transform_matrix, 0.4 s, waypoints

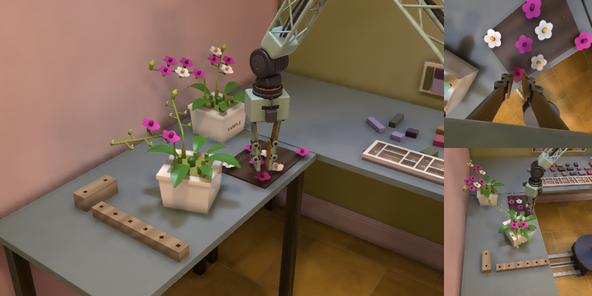R 804 -167 70, 0 0 -100, -67 -74 0, 25. Camera 65 1077 921, 51 -71 -49, -81 -59 1
matrix: 0.740 -0.673 0.003 0.804 -0.673 -0.740 0.003 -0.167 0.000 -0.004 -1.000 0.070; gripper: 0.025

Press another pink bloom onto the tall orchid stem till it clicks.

matrix: 0.739 -0.674 0.003 0.804 -0.674 -0.739 0.000 -0.166 0.003 -0.002 -1.000 0.063
